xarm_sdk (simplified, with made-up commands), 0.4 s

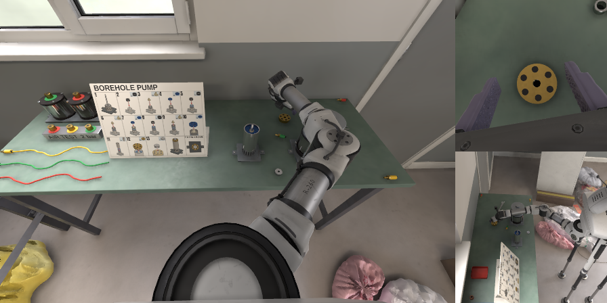R 941 -306 76, 37 -45 -81, -76 -64 1, 75. Base. Camera 246 -1 596, 63 -1 -77, -2 -100 0
arm.set_servo_cartesian([940.9, -305.9, 76.4, 179.6, -35.4, -49.6])
arm.set_gripper_position(581)
base.move(0.0, 0.0, 0.0)

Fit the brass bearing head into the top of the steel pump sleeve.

arm.set_servo_cartesian([941.4, -308.1, 38.2, 180.0, -35.8, -49.9])
base.move(0.1, 0.0, 0.0)
